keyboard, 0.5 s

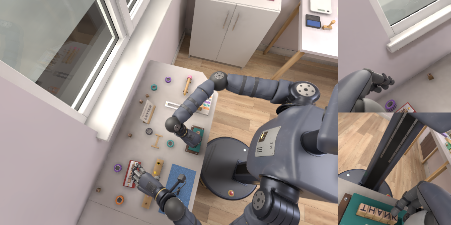R 117 877 192, 9 99 8, 86 -4 -50, 15, tips 16 25 124, 15 68 126, 6 44 73, -10 40 64, -22 40 58. L -119 786 14, -22 91 36, 83 37 -42, 96, tips 15 12 123, 21 -106 124, 4 -106 125, -13 -107 122, -28 -104 102. Base. Camera 1720, -2 93 37, 100 2 0

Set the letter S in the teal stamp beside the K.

R> a60 r7 w78 k5 e32 j6 x1 ring 0 0 2 little 0 -1 1
